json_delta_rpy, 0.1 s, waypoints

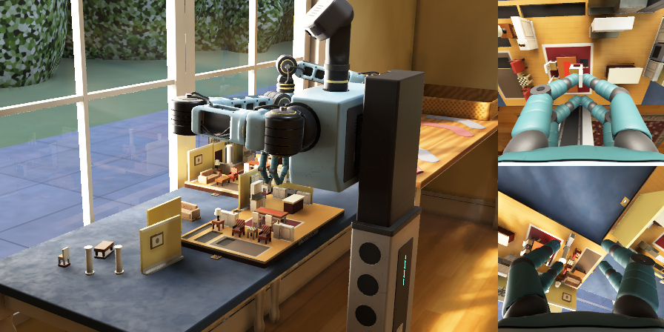R 401 -362 200, 0 0 -100, -50 86 0, 57, tips 19 -36 131, 19 37 131, -19 36 131, -19 -36 131. L 262 -61 130, 1 2 -100, -3 -100 -2, 0, tips 19 7 131, 19 -8 131, -19 -6 130, -19 5 130. Base. Camera -652 1514 671, 52 -81 -27, -84 -54 1

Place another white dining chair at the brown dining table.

{"right": {"position": {"x": 0.2, "y": 0.8, "z": 0.1}, "rotation": {"roll": 0.1, "pitch": 0.0, "yaw": 0.3}, "grip": 0.50, "thumb": {"thumb_x": 0.0, "thumb_y": 0.1, "thumb_z": -0.1}, "index": {"index_x": 0.0, "index_y": -0.3, "index_z": 0.4}, "middle": {"middle_x": 0.0, "middle_y": 0.4, "middle_z": 0.0}, "ring": {"ring_x": 0.0, "ring_y": -0.4, "ring_z": 0.0}}, "left": {"position": {"x": -9.9, "y": -13.4, "z": -61.9}, "rotation": {"roll": -1.1, "pitch": 0.5, "yaw": 1.6}, "thumb": {"thumb_x": 0.0, "thumb_y": -10.6, "thumb_z": -4.3}, "index": {"index_x": 0.0, "index_y": 16.5, "index_z": -7.8}, "middle": {"middle_x": 0.0, "middle_y": 12.9, "middle_z": -6.2}, "ring": {"ring_x": 0.0, "ring_y": -12.8, "ring_z": -6.1}}, "base": {"forward": 0.0, "left": 0.4, "turn_left": 0.0}}
